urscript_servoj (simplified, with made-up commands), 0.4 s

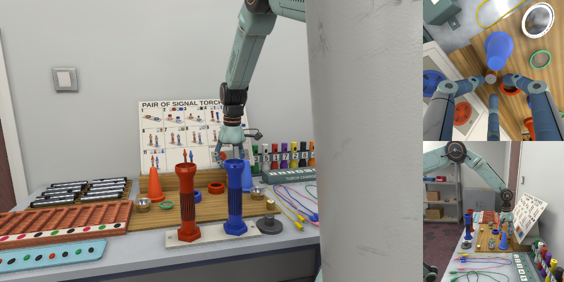R joints 12 52 75 3 39 -122, 605 -134 92, 11 -2 -99, -30 95 -5, 36, tips 0 -26 147, 23 13 146, -23 13 147. Torso joints 272. Base. Camera -134 303 351, 88 -43 -19, -45 -89 -3
servoj([0.2084, 0.9064, 1.3007, 0.0485, 0.6839, -2.1238])
rq_move(190)
set_thumb([0.000, -0.026, 0.147])
set_index([0.023, 0.013, 0.146])
set_middle([-0.023, 0.013, 0.147])
set_torso([0.272])
set_base([0.000, 0.000, 0.0000])

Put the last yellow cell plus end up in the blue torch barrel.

servoj([0.2096, 0.9248, 1.2881, 0.0456, 0.6712, -2.1224])
set_middle([-0.022, 0.013, 0.146])
set_base([0.000, 0.000, 0.0003])
